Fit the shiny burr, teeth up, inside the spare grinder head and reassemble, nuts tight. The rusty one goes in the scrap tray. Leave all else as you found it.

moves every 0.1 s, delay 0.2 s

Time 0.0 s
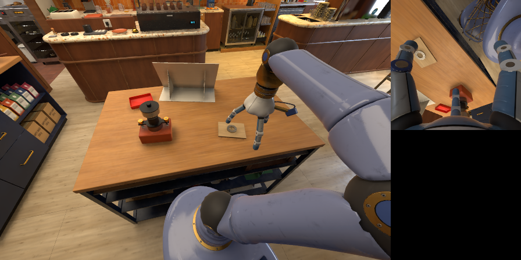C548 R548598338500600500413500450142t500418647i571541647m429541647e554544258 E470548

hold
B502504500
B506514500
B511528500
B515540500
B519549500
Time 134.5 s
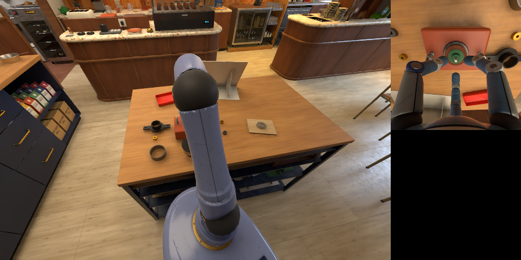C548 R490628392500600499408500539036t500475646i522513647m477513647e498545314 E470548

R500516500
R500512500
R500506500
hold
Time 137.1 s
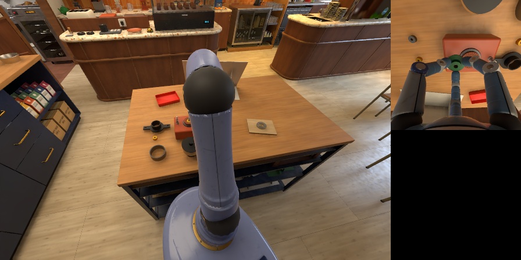C548 R505621385500600501408499539025t500481646i519510647m482510647e504540306 E470548

R552531473
R547538476
R540545480
R532548484
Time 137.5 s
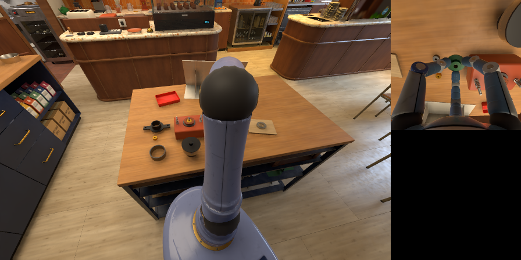C548 R528633373499600501408499539025t500481646i519510647m482510647e511537300 E470548

R520545489
R510536495
R503525498
R501515499
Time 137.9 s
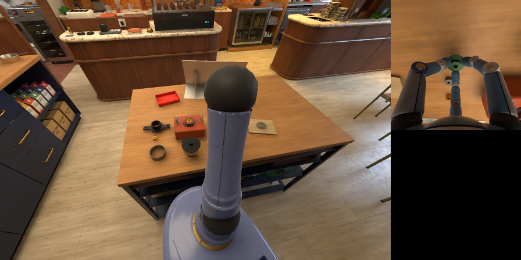C548 R540654366500600500408500539025t500481646i518511647m482510647e514540309 E470548

R500506500
hold
hold
hold
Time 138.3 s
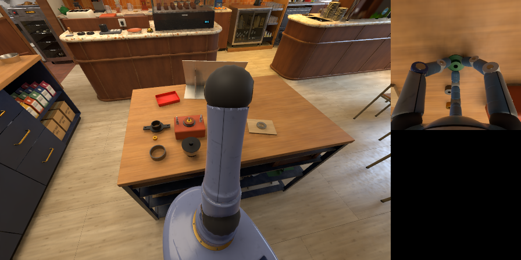C548 R540658366500600500408500539025t500481646i518511647m482510647e514541311 E470548

R500499500t500506496i487493493m512494493
R500498500t500490499i504503498m495504498
R500496500t500479501i517510500m483511500
R500488500t500477501i520512500m480513500
R498477501t500485501i516509501m484509501
R492461504t500495500i507504500m493504500
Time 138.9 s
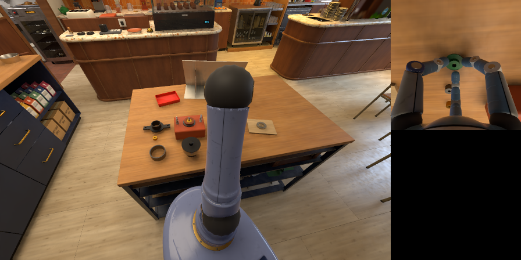C548 R540657366500600500408500539035t500472645i521513645m479512645e514541311 E470548

R485450508
R472447514
R460452520
R450460525
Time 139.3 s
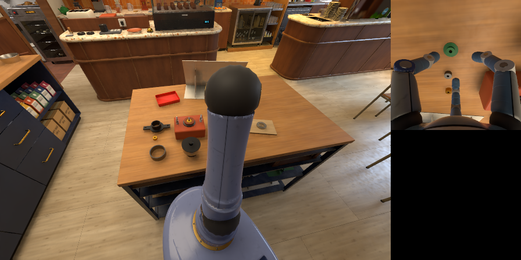C548 R537642368500600501408500539068t500458646i536521646m464521646e514537302 E470548

R445468528
R441477530e479508518
R440484530
R443493528
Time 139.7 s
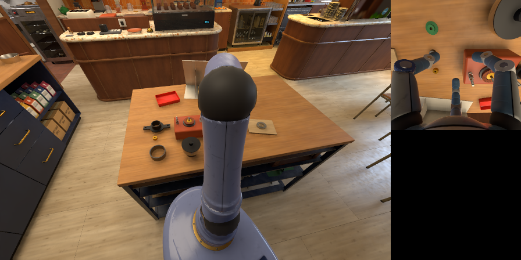C548 R518624378501600500408501539068t500458646i536521646m463521646e510537301 E470548

R451502524
R467512516
R484517508
R495512503
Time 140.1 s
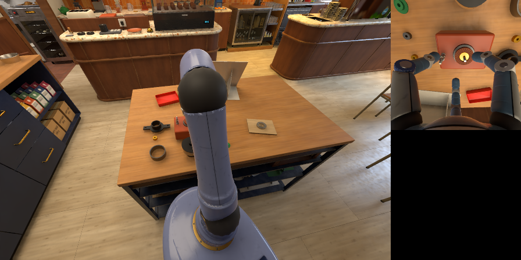C548 R494620389501600500408501539068t500458646i536521646m463521646e500542310 E470548

hold
hold
R500500500
R500502500
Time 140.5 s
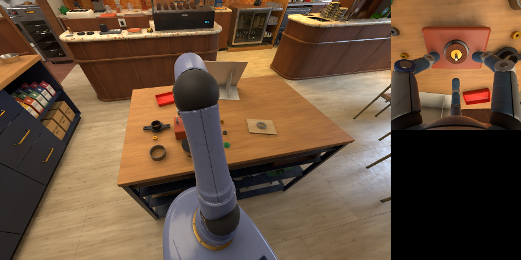C548 R490625392500600500408500539068t500458646i536521646m463521646e498544313 E470548

R500510500
R500518500
R500523501
R500525501
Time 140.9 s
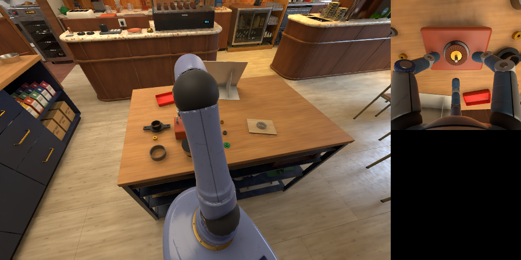C548 R490628392500600500408500539068t500458646i536521646m463521646e498544313 E470548

R500522500
R500516499
R500507500
R500502500
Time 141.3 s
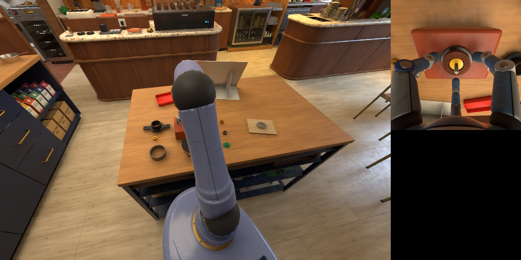C548 R490637392500600500408500539068t500458646i536521646m464521646e497546316 E470548

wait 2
Rt500503500i498499500m502499500
Rt500508500i493496500m507496500
Rt500502500i499499500m501499500
Rt500505499i493496499m507496499
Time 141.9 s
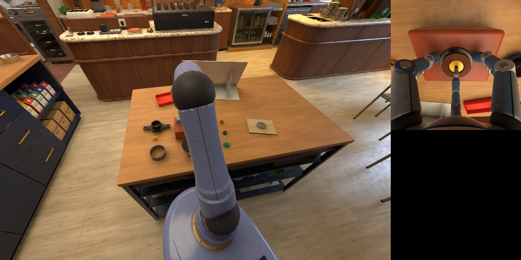C548 R490639392500600500408500539066t500459646i536521646m464521646e497546316 E470548

Rt500502500i498499500m502499500
Rt500504500i496498500m504498500
Rt500500501i499499500m501500500
Rt500506498i490494497m509495497
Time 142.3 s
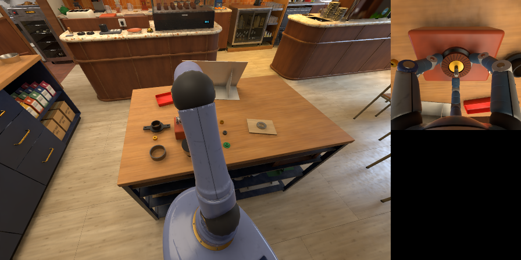C548 R490639392500600500408500539056t500465646i532518647m469518646e497546316 E470548

Rt500513496i483490494m517490494
Rt500516494i479488491m521488492
Ri479488492
Rt500515495
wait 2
Rm520490493 E508503
E532512
E565524
E596535
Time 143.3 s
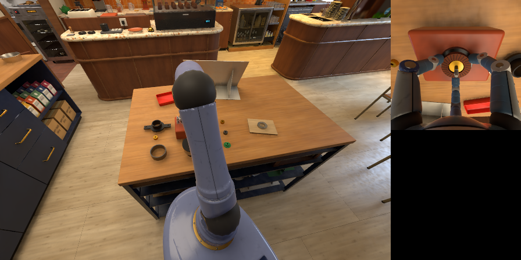C549 R496638392500600500409500542052t500466646i530517646m471517646e500546317 E472549

E613542
E612541
E591534
E557521
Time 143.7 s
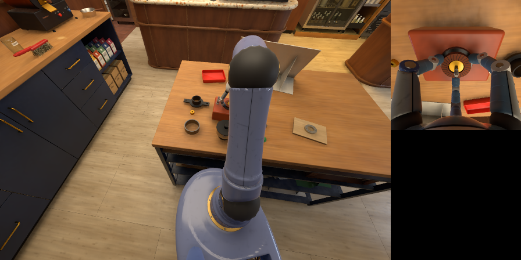C558 R564635380500600500435500576052t500466646i530517646m471517646e536543310 E497558

hold
hold
hold
hold
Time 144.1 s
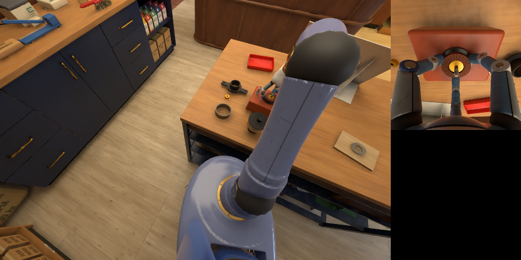C562 R592634366500600500451500587052t500466646i530517646m471517646e551542302 E508562

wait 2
R500490500
R500479500
R500466500i479490492
R498459499
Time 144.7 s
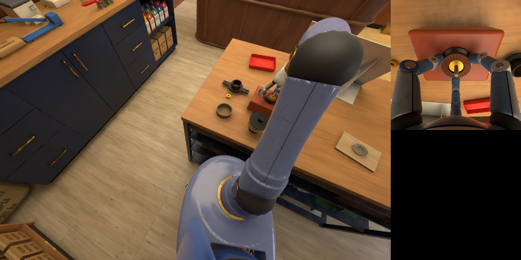C562 R592633365500600500451500587052t500466646i530517646m471517646e551541301 E508562

R488461494
R476468489
R459479482
R445489475
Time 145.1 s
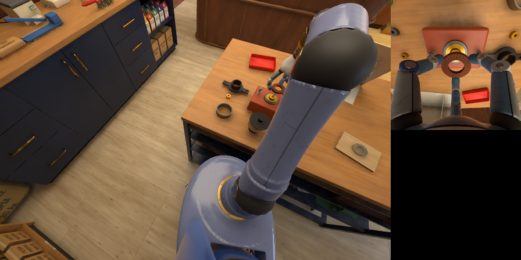C562 R589616364501600501452500587052t500466646i530518646m471517646e548536293 E508562

R438497472
R439502472
R446505475
R456506479
